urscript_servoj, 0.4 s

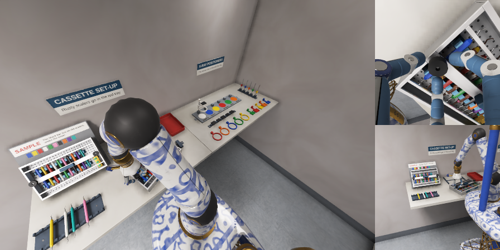R joints -28 21 -8 126 5 32 75, 397 132 63, 1 0 -100, 52 -86 0, 37, tips 0 -27 147, 23 13 146, -23 13 146. Torso joints 556. Base. Camera 3 99 733, 55 -45 -71, -64 -77 0
servoj([-0.4928, 0.3701, -0.1360, 2.2063, 0.0919, 0.5605, 1.3149])
rq_move(188)
set_thumb([0.000, -0.027, 0.147])
set_index([0.023, 0.013, 0.146])
set_middle([-0.023, 0.013, 0.146])
set_torso([0.556])
set_base([0.000, 0.000, 0.0000])

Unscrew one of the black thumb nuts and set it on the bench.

servoj([-0.6974, 0.3857, -0.3663, 2.2104, 0.2461, 0.5666, 2.1053])
rq_move(204)
set_thumb([0.000, -0.022, 0.147])
set_index([0.019, 0.011, 0.146])
set_middle([-0.020, 0.011, 0.146])
set_base([0.000, 0.000, 0.0002])
